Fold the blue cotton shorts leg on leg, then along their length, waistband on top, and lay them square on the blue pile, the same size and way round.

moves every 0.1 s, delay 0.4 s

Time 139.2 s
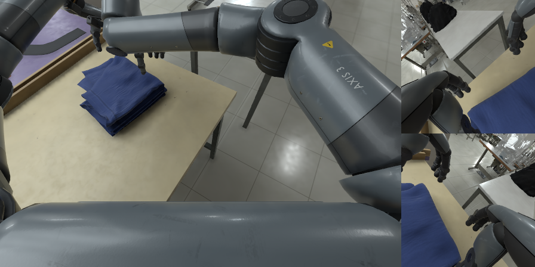C561 R451599374494599488518513597082t516497624i528595625m506596625r483596621e531540313 L412599400493599489441486420082t516503624i528405625m506404625r483404621e398553299 E500562

R510494492501492500500 L484495483
R510493490501490500500 L481495481
R512493490502489500500 L479495480500499499500
R513493489502489500500 L477496478501499499500
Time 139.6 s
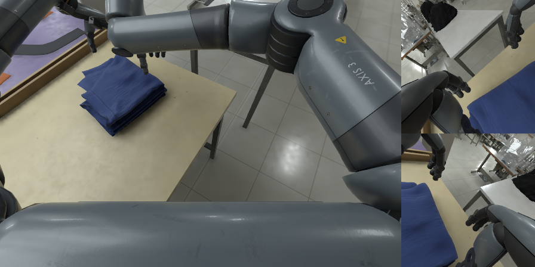C561 R453598372495599490511511599082t516497624i528595625m506596625r483596621e535539314 L408597396493599489442487419082t516503624i528405625m506404625r483404621e394552295 E500562

R513493487501489500500e524491500 L476498477
R513494486501489500500 L475498476501499499500e483493476
R514495485502488500500 L474499476e484489473
R515496485502487500500 L473501475
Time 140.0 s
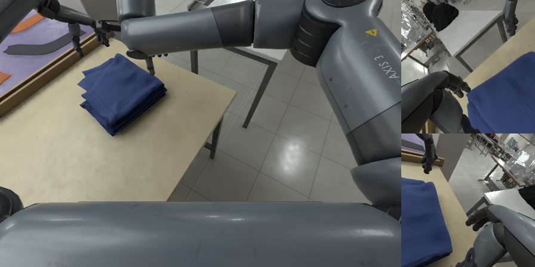C561 R458595368497600492496508600082t516497624i528595625m506596625r483596621e546537315 L399595387493599490443488419082t516503624i528405625m506404625r483404621e386551286 E500562

R515496484501488500500 L473503476500499499500
R514496484501488500500 L473503477501499499500
R514499484502488500500 L472505476
R513499484502489500500 L473506477500499500500
